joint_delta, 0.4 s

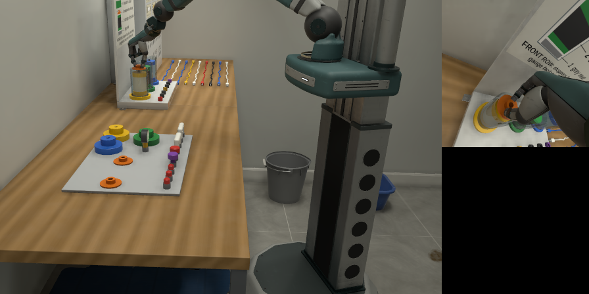R joints 43 52 74 17 0, 591 -474 166, 0 0 -100, 73 -68 0, 10, tips 15 28 124, 16 62 125, 7 45 63. Torso joints 727. Base. Camera 757 1298 518, -26 -89 -37, -96 27 3

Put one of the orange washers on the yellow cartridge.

R500509500491500502t500498500i500502500m500500500
